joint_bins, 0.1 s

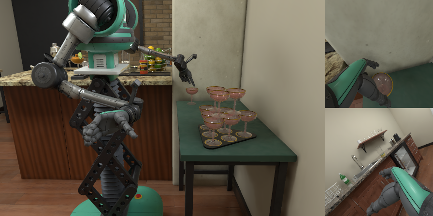R joints -41 9 13 116 112 99 0, 119 -543 215, 31 -93 -20, -92 -34 17, 96, tips 15 -12 123, 21 106 124, 4 106 125, -13 107 122, -28 104 102. L joints -6 62 -15 99 11 -72 134, 429 529 148, 46 4 -89, 9 -100 0, 96, tips 15 12 123, 24 -106 124, 6 -107 125, -10 -40 66, -21 -39 59. Torso joints 377. Base. Camera 271 -1140 465, -3 96 -28, 100 3 -1

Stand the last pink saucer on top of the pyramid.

128 128 128 128 128 128 128 255 128 128 128 128 128 128 128 128 128 128 128 128 128 128 128 128 128 128 128 128 128 128 255 128 128 128 128 128 128 128 128 128 128 128 128 128 128 128 128 128 128 128
